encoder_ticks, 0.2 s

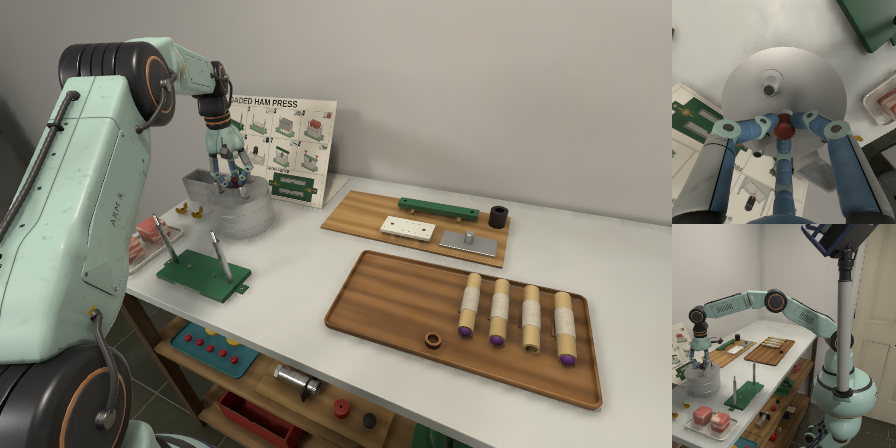R joints -29 49 53 -3 71 -74, 566 320 137, 0 1 -100, -24 97 1, 17, tips 0 -15 145, 14 9 146, -15 9 146. Torso joints 288. Base. Camera -19 -316 553, 70 42 -58, 45 -89 -9
1716,2602,2654,2014,2861,1209,17,0,-15,145,14,9,146,-15,9,146,288,0,0,2048

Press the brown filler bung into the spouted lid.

1717,2611,2650,2013,2860,1210,13,0,7,132,-18,-9,122,16,-8,124,288,0,0,2048
